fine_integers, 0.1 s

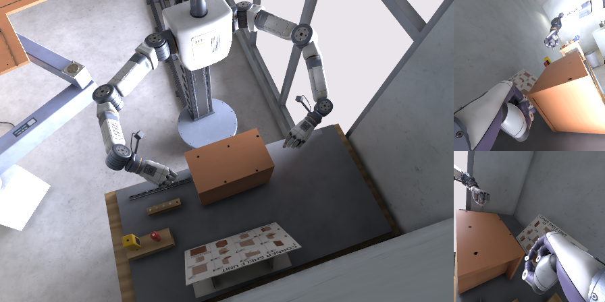R 655 -406 297, 9 41 -91, 80 52 32, 0, tips 18 36 106, 19 54 107, 6 44 67, -10 41 60, -22 40 54. L 719 80 221, 12 -55 -83, -33 77 -55, 0, tips 21 -44 80, 18 -48 125, 6 -44 74, -10 -40 66, -23 -38 59. Base. Camera 1126 -419 1412, -38 20 -90, 46 89 0
65507,-40588,29653,-13514,-26411,-6379,0,1750,3597,10596,1893,5383,10714,635,4408,6735,-1035,4132,5980,-2151,4042,5428,71885,8003,22126,-5520,29382,-9119,0,2136,-4436,8032,1765,-4779,12458,593,-4354,7409,-974,-4025,6580,-2250,-3829,5939,0,0,0

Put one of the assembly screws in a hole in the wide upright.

67597,-36978,31103,-14883,-23562,-7326,0,1784,3744,10542,1882,5238,10646,629,4406,6688,-1058,4157,5897,-2081,4014,5451,71917,8003,22129,-5519,29385,-9125,0,2134,-4450,8039,1732,-4804,12427,593,-4352,7417,-971,-4068,6658,-2210,-3877,5984,-2,-3,0
